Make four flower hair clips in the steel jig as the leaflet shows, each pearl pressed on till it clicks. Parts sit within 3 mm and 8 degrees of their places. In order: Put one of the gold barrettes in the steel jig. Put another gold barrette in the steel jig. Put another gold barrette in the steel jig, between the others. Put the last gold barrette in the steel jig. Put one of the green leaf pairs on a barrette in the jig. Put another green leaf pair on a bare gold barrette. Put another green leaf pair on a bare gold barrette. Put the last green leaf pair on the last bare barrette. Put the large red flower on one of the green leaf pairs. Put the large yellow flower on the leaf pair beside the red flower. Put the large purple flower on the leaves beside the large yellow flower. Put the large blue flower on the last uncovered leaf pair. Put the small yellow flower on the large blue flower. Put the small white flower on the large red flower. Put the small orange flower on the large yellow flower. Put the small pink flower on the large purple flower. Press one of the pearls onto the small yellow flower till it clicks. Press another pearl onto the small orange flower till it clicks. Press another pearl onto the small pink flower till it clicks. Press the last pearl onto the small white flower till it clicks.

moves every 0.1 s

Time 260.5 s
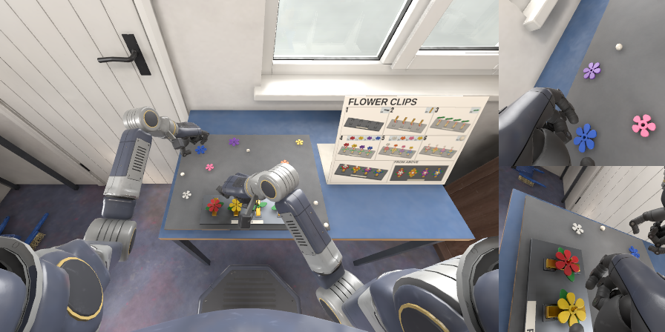C556 R489644315500600500414500551028t516517607i516577607m506544573r490540563l479539557e552633250 L451644369499600499429499430028t516483607i516424607m506456574r490460566l479461559e420619279 E500556

R499489528500506500500r500500502l500500502 L503517529501516499500
R497494544500510500500 L502518515502508499500
R496498556500513500500 L501514504502503500500
R496499561501514500500r500501501l500500501 L501508499
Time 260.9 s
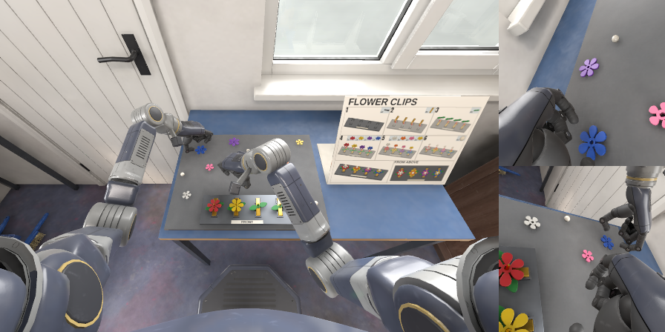C556 R488643336500600499423501564028t516517607i516577607m506543574r490539565l479539559e548630264 L452651375500600500421500438028t516483607i516424607m506456574r490460566l479461559e420614286 E500556

R496499563501514500500
R496499563501514500500
R496499563501514500500
R496501563502514501500
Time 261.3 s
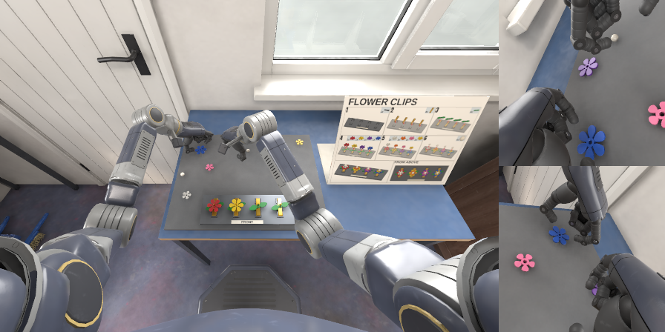C556 R486643364501600499439501579028t516517607i516577607m506544574r490540566l479539560e542621283 L452651374500600500421500438028t516483607i516424607m506456574r490460566l479461559e420615286 E500556

R496504560502513501500
R497511548502511500500
R498517534502508500500
R500518518501505500500
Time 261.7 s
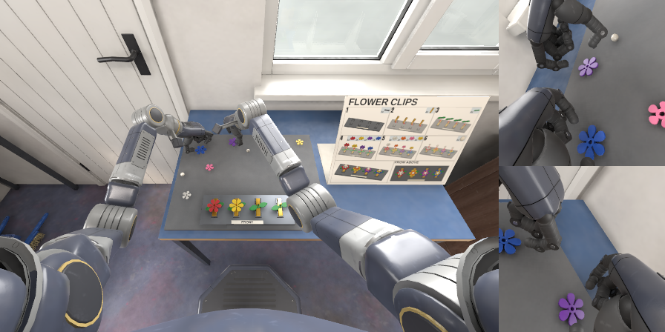C556 R485647383500600499450501587028t516517607i516577607m506544574r490540566l479539560e537611295 L452651374500600500421500438028t516483607i516424607m506456574r490460566l479461559e420615286 E500556

R501515505
R501509499
hold
hold
